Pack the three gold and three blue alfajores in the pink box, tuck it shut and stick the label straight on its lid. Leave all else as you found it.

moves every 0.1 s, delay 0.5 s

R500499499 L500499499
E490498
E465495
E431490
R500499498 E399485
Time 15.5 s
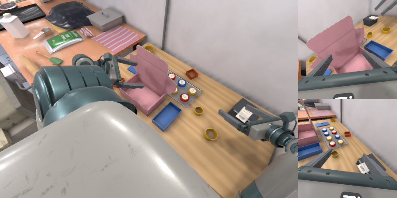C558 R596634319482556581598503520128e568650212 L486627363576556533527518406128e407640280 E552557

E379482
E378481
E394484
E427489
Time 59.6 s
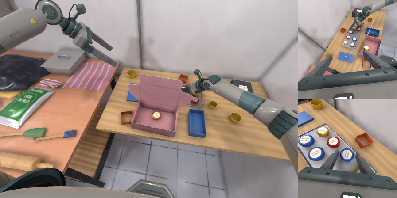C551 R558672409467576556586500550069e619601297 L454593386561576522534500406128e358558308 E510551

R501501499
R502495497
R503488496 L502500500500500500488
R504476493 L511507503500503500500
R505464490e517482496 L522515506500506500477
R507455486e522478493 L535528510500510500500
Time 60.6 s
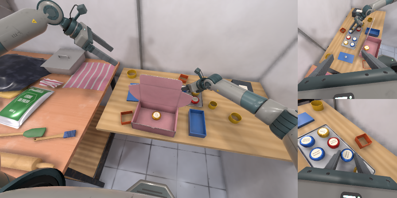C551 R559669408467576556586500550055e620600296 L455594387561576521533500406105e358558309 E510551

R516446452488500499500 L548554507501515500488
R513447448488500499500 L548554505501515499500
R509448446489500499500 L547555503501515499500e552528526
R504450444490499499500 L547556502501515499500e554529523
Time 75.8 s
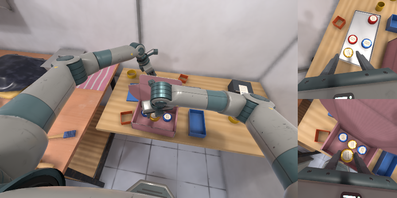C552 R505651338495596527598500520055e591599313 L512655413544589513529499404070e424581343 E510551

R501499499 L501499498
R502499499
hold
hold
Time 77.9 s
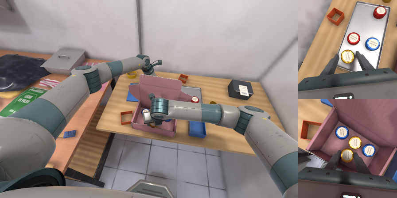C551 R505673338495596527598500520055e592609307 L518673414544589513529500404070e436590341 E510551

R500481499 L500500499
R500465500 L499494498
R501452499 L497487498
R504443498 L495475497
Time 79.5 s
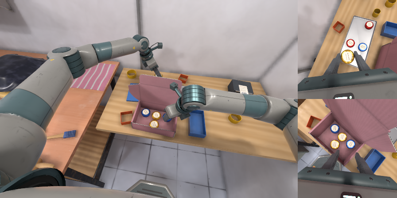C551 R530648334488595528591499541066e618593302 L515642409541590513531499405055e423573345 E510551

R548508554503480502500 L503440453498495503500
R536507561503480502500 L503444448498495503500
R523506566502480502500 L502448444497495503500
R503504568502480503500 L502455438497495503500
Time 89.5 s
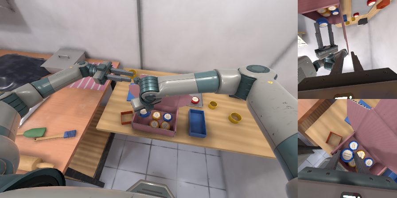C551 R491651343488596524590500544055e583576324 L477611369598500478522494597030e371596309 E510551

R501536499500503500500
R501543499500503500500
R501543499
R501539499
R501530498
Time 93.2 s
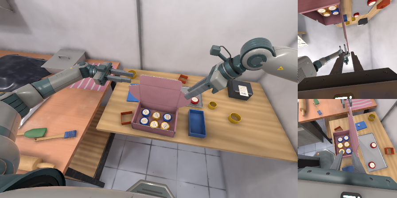C551 R543612343450585518548509587035e645560285 L476612369598500478522494597030e371597310 E510551

hold
hold
R500501499
hold
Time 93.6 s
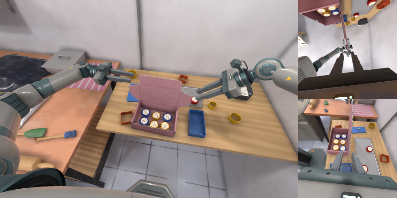C551 R557624350436574518527500596035e653571271 L476612369598500478522494597030e371597310 E510551

hold
R500499500 L501499500
R502499501 L502499501 B498501500
R504499503 L504499503 B496503500
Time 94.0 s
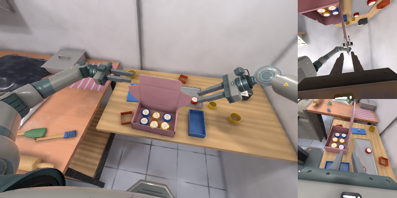C551 R560629352431570519522495597035e653576268 L476612369598500478522494597030e371597310 E510551

R505499504 L505499504 B493504500
R506498506 L506499506 B492505500
R509498509 L509499509 B490507500
R512499511 L512499511 B489508500
R512499513 L513499513 B487508500
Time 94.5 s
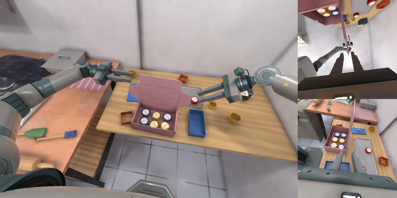C551 R560629352432570519522495597035e653576268 L477612370598500478522494597030e371597310 E510551

R513499514 L513499514 B487508500
R514499514 L514498513 B487509500
R514499514 L514498514 B487509500
R514499515 L514499514 B487509500
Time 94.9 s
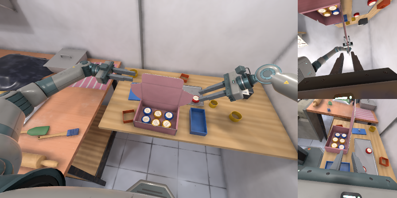C551 R563629355432570519522495597035e653576269 L479612372598500478522494597030e374597312 E510551

R513499513 L513499513 B487508500
R512499512 L513499512 B488507500
R511499510 L511499510 B490506500
R510499509 L510499509 B492505500
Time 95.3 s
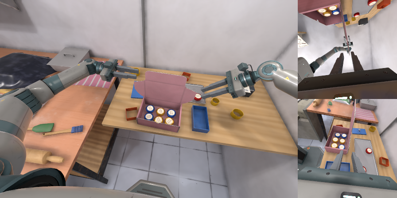C551 R567629359432570519522495597035e652577271 L483612377598500478522494597030e379598317 E510551

R507499507 L508500507 B494504500
R505499505 L505500505 B496503500
R503499502
hold
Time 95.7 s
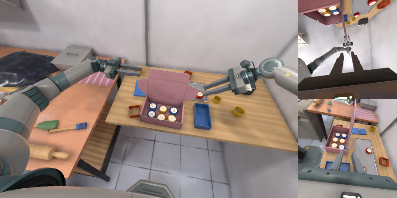C551 R571629364432570519522495597035e651577272 L487612382598500478522494597030e385598320 E510551

hold
hold
hold
hold
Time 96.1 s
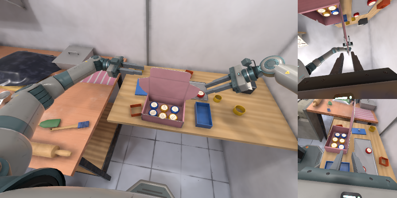C551 R573629366432570519522495597035e650577274 L490612384598500478522494597030e388598322 E510551

L511499497
L524499495499500500497
L537499492
L541498490
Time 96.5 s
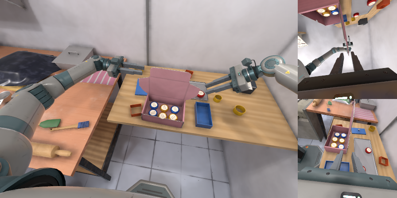C551 R574629366432570519522495597035e650577273 L490612384598500478522494597030e388598322 E510551

L534498491
L524498493
L512499496
L505499497500500500473
hold
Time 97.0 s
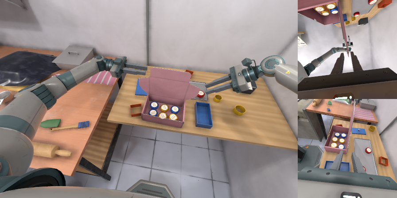C551 R574629366432571519522495597035e650577273 L496612383598500478522495597027e390599323 E510551

hold
hold
L500499498503500499500
L499501493518500496500
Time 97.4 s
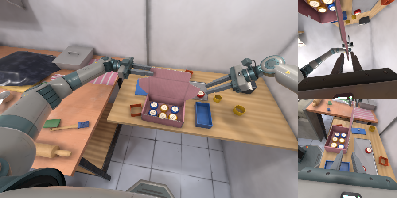C551 R574629366432570519522495597035e650577273 L505612381598500478522495597027e393600325 E510551

L497502487535500492500
L496505482549500488500
L495509481557499487500
L496512483559499486500
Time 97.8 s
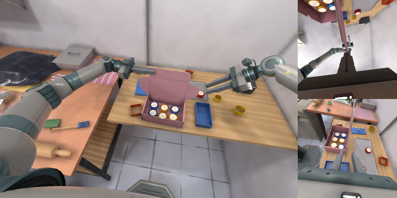C551 R574629366432571519522495597035e650577273 L505612381598500478522495597002e393601324 E510551

L496515486560499486500
L497517489560499486500
L497519491560500486500
L498520493560500486500
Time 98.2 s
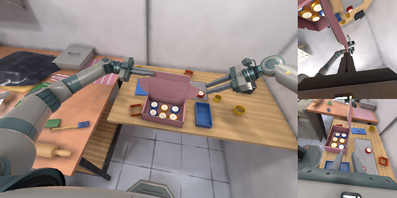C551 R574629366432570519522495597035e650577274 L504613377597500478520453586002e392605321 E510551

L499521496560500486500
L500521500559500486500
L501521503559500486500
L502520506559499486500
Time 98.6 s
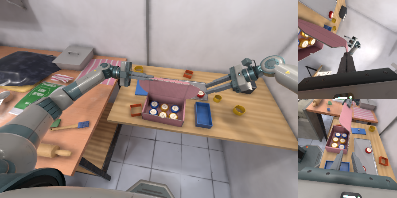C551 R574629367432570519522495597035e650577274 L504617373598500478510412546002e392612317 E510551

L502518508556499487500
L502513507541499490500
L501507504521499495500
L500498498491499502500
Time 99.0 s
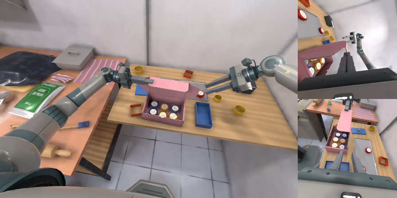C551 R574629367432571519522495597035e650577274 L503624373597500478494403475002e398621312 E510551

L498490493466499508522
L498484491448499513500
L497480492441499514529
L493478495441499514500
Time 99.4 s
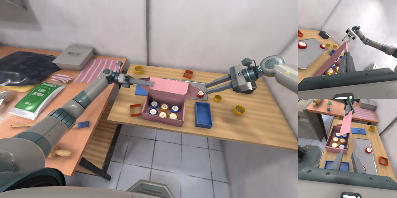C551 R574629367432571519522495597035e650577274 L504628375597500477485427434002e403624312 E510551

L485480499446500513500
L468485505462500509500
L453492510478500505500
L445496512492500502500
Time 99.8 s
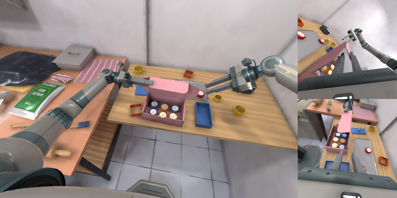C551 R574629366432570519522495597035e650577274 L504626373598500478491408462037e400623311 E510551

L445498512500501500500
L454498510507503500500
L464500508515506501500
L473500508525510503500
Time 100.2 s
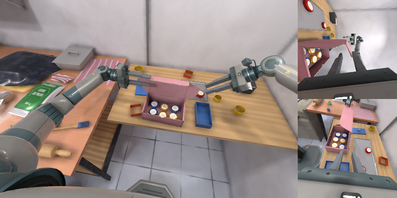C551 R574629366432570519522495597035e650577273 L496620374598500478504402517039e390615312 E510551

L478501508536514504497
L482502509548518505500
L485503509557522506500
L489503509557522506500
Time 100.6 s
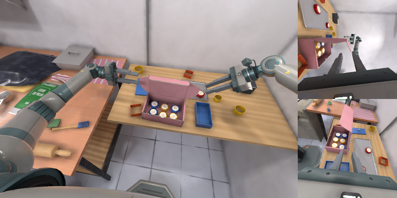C551 R574629366432571519522495597035e650577273 L482620377597501477505401516039e387612312 E510551

L493503509552520506500
L495503508546518505500
L496502509545517505500
L497504511550519506500
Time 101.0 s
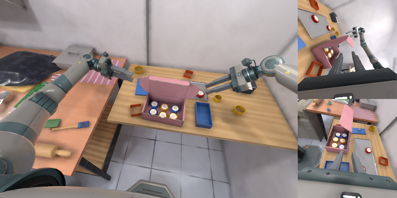C551 R574629366432571519522495597035e650577273 L475621380593517467508404475036e389606318 E510551

L498504514556521506500
L501506513553520506500
L504507511545517504500
L510512506530512503500
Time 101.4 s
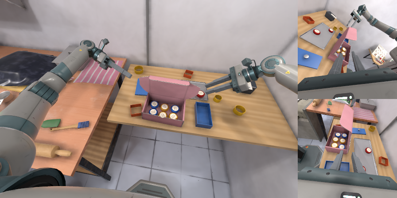C551 R574629366432570519522495597035e650577273 L472622383582546465501438422036e391597325 E510551

L515516501518507502500
L515515499
hold
hold
